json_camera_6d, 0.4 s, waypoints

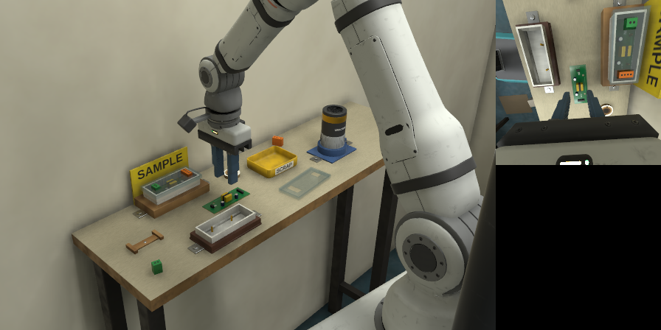R -46 19 1144, 2 87 50, -70 -34 62, 31. Base. Camera 654, -1 -87 -50
{"arm": {"position": [-0.046, 0.019, 1.144], "rotation": [-0.711, 0.359, -0.605, -0.703, -0.343, 0.623], "gripper": 0.031}, "base": [0.000, 0.000, 0.000]}

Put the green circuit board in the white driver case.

{"arm": {"position": [-0.046, 0.062, 1.173], "rotation": [-0.700, 0.365, -0.613, -0.714, -0.341, 0.612], "gripper": 0.031}, "base": [0.000, 0.000, 0.000]}
